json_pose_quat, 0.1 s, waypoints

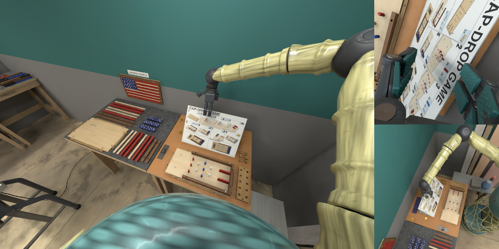R 793 -20 1150, -1 1 -100, 100 -6 -1, 69. Base. Camera 130 13 1684, 69 11 -72, 16 -99 0
{"arm": {"position": [0.793, -0.020, 1.150], "rotation": [0.008, -0.729, -0.684, 0.001], "gripper": 0.069}, "base": [0.000, 0.000, 0.000]}

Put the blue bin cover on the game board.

{"arm": {"position": [0.822, -0.019, 1.156], "rotation": [0.002, -0.718, -0.696, -0.002]}, "base": [0.000, 0.000, 0.001]}
